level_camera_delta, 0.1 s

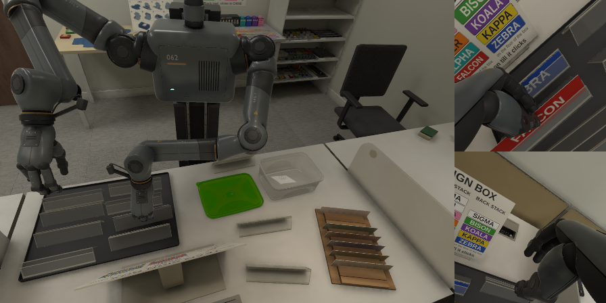R -383 486 395, 1 100 0, 7 0 -100, 40, tips 17 18 124, 26 74 124, 6 75 125, -13 40 66. L -247 748 485, -12 92 36, -17 -38 91, 0, tips 17 -40 124, 24 -55 124, 6 -53 125, -13 -51 120. Base. Camera 814, 5 68 73, 100 -7 0

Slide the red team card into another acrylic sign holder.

R500500500500500500499t500499500i500500500m500499500r500500500 L500498500t500500500i500498500m500498500r500499500 B500500500
